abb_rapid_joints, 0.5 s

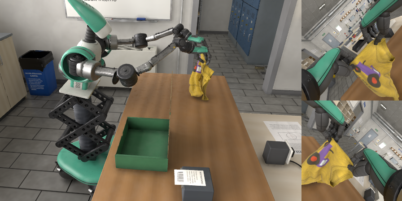R joints 96 19 -54 63 53 -57 12, 768 -65 1080, 40 12 -91, 83 38 41, 0, tips 19 46 122, 21 61 127, 5 58 126, -12 49 121, -28 52 109. L joints 99 21 -59 63 55 -54 14, 769 63 1086, 41 -12 -90, -82 38 -42, 0, tips 15 -48 120, 23 -59 126, 3 -57 125, -12 -50 121, -28 -52 109. Torso joints 180. Base. Camera 568 -1455 1597, -7 87 -49, 100 8 1
T_ROB_R: MoveAbsJ [95.9,19.4,-54.2,62.6,52.5,-56.9,11.8], vmax, fine, tool0;
T_ROB_R: g_MoveTo 0.0;
T_ROB_R: Set_thumb [19.5,45.6,121.6];
T_ROB_R: Set_index [21.4,61.4,127.1];
T_ROB_R: Set_middle [4.8,58.2,126.3];
T_ROB_R: Set_ring [-12.4,49.3,121.3];
T_ROB_R: Set_little [-28.1,52.2,108.8];
T_ROB_L: MoveAbsJ [98.6,20.7,-59.0,62.7,55.5,-54.5,13.6], vmax, fine, tool0;
T_ROB_L: g_MoveTo 0.0;
T_ROB_L: Set_thumb [15.0,-47.7,120.2];
T_ROB_L: Set_index [23.2,-58.5,126.1];
T_ROB_L: Set_middle [3.1,-56.5,125.1];
T_ROB_L: Set_ring [-12.3,-49.8,121.5];
T_ROB_L: Set_little [-28.0,-51.9,108.7];
Set_torso [180.2];
Set_base [0.0,0.0,0.0];

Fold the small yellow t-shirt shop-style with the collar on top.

T_ROB_R: MoveAbsJ [87.0,28.3,-56.4,80.8,49.0,-58.5,22.3], vmax, fine, tool0;
T_ROB_R: Set_thumb [18.0,63.0,113.7];
T_ROB_R: Set_index [19.8,40.7,119.7];
T_ROB_R: Set_middle [4.8,48.7,122.4];
T_ROB_R: Set_ring [-12.4,49.2,121.3];
T_ROB_R: Set_little [-27.5,51.7,108.9];
T_ROB_L: MoveAbsJ [89.8,29.1,-60.2,80.7,50.0,-56.6,24.5], vmax, fine, tool0;
T_ROB_L: Set_thumb [20.5,-76.9,101.6];
T_ROB_L: Set_index [19.3,-32.3,113.5];
T_ROB_L: Set_middle [4.8,-45.0,119.3];
T_ROB_L: Set_ring [-12.3,-49.7,121.5];
T_ROB_L: Set_little [-27.9,-51.8,108.7];
Set_base [0.0,0.1,0.0];
